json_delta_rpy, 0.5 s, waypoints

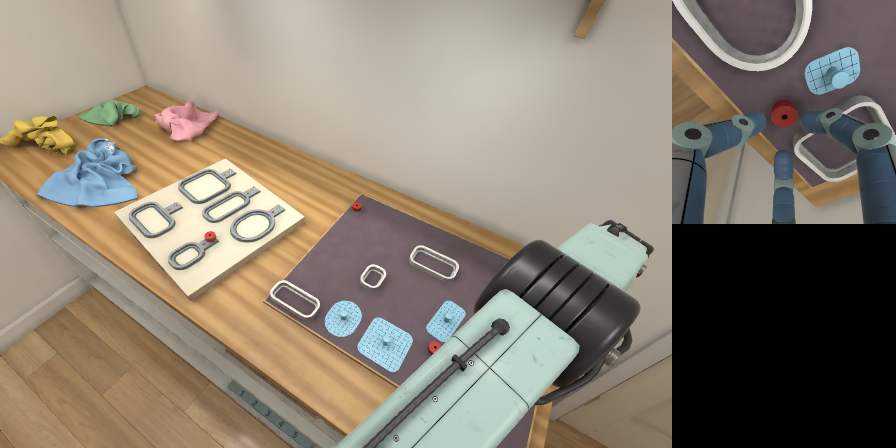R 662 -237 885, 12 0 -99, 88 47 11, 35, tips 0 -26 147, 22 13 146, -22 13 146. Base. Camera 81 -34 1551, 60 34 -72, 53 -84 4

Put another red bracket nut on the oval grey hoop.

{"arm": {"position": {"x": 5.0, "y": 0.8, "z": -38.9}, "rotation": {"roll": -0.2, "pitch": 0.2, "yaw": 0.4}, "thumb": {"thumb_x": 0.0, "thumb_y": 0.2, "thumb_z": -0.6}, "index": {"index_x": -0.5, "index_y": -0.1, "index_z": -0.3}, "middle": {"middle_x": -0.3, "middle_y": 0.1, "middle_z": 0.1}}, "base": {"forward": 0.0, "left": 0.1, "turn_left": 0.0}}
